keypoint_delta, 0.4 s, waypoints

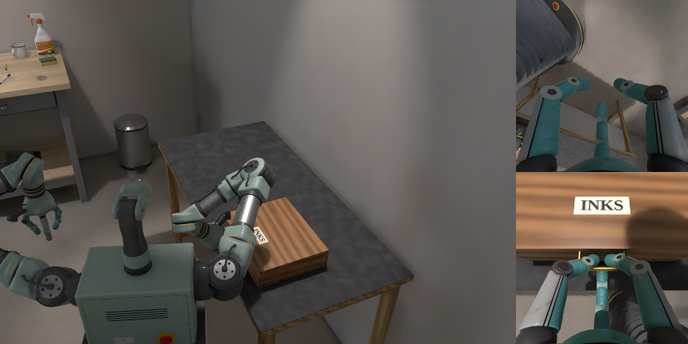R -57 1147 1215, 65 70 30, 4 36 -93, 11, tips 0 -13 147, 12 7 147, -11 7 147. L -642 998 1106, 0 100 -1, -100 0 0, 42, tips 0 29 147, 25 -15 147, -25 -14 147. Base. Camera 1217, 1 56 83, 100 -3 0

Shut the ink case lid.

R499506499500502496500499505t500500499i499500499m502498500 L501500500t500500500i500500500m501500500 B500500500
